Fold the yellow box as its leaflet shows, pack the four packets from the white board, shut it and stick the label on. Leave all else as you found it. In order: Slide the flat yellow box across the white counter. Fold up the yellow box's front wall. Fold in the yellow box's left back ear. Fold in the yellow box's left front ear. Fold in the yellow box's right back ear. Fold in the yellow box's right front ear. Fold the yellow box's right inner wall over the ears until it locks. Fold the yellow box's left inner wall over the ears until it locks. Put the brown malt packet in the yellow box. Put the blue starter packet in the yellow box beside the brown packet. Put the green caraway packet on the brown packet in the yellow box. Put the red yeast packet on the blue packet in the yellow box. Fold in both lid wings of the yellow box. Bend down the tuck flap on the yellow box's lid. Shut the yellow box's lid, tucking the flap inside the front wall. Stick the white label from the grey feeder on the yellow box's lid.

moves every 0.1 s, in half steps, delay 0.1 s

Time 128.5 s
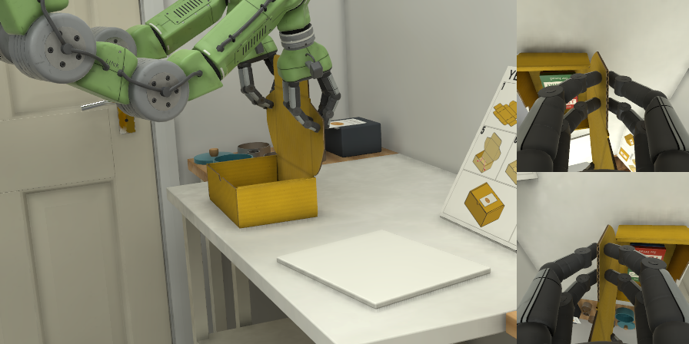C513 R523563640517596523405523477000t519492647i518508647m482508647r482492648e455537586 L503563707526596491592478533001t519508647i518491647m482491647r482508647e424529676

Rt500516491i500477487m500477487r500525486 Lt500492496i500511495m500512495r500490495
Rt500517491i500477486m500477486r500525485 Lt500485493i500520490m500521490r500482491
Ri500478487m500478487 Lt500483491i500525487m500525487r500477488
Lt500483491i500523487m500523487
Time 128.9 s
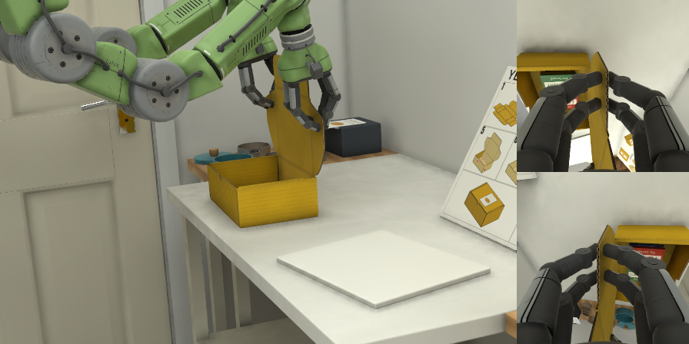C513 R523564640517596523405522477000t519493646i518506646m482507646r482493646e455537586 L504564707526596491592478533000t518507646i518493646m482493646r482507646e424529676

Lr500478488
Rm500478488
Lm500522488
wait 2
R498496496
L498496498
hold
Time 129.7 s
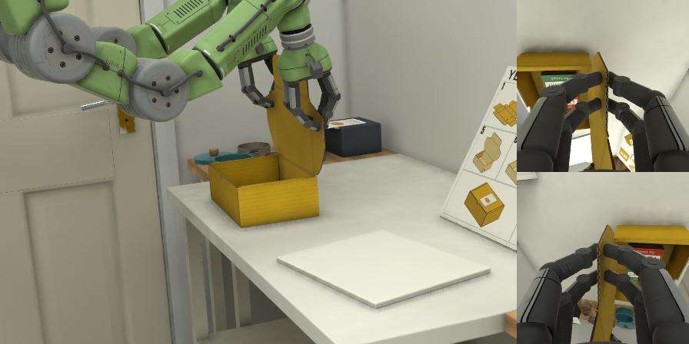C513 R523563640517596523405522477000t519493646i518507646m482507646r482493646e455537586 L504563707526596491592478533000t518507646i518493646m482493646r482507646e424529676

hold
hold
R488498488500526504500 L490498484498470502500
R480498478500556506500 L481498468496442504500
R475498473502570508500 L475498457494428504500
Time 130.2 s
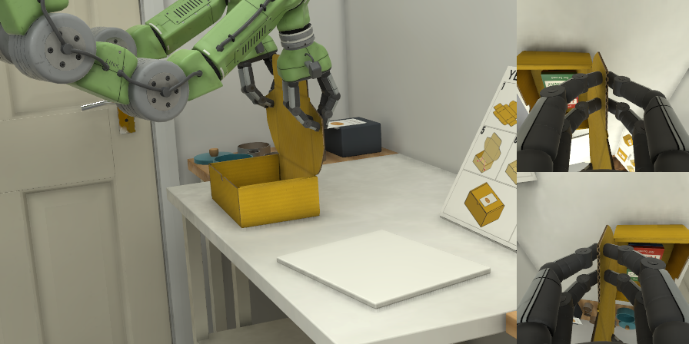C513 R522563638518596520403521489000t519493646i518506646m482507646r482494646e453539586 L503563705526596494587480546000t518507646i518493646m482493646r482506646e422531673

R475498473506572508500 L475498453492426502500
R475498475510572508500 L479500450488426500500
R477502477514572508500 L483502448484426498500
R479504476516572508500i500479488m500477487r500523487 L487504444484428496500
